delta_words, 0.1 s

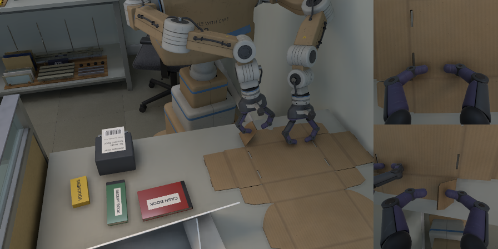R 229 779 818, 23 96 -13, -96 20 -20, 34, tips 0 -25 130, 0 26 132. L 388 829 801, 9 90 -42, -98 0 -20, 29, tips 0 23 130, 0 -23 130. Base. Camera 832, -1 67 74, 100 2 0

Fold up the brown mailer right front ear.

R left 27 near 6 tipnear 1 tipleft 7 close 1i500499499 L down 9 away 2 tipaway 0 open 11t500503503i500492506 B500500500
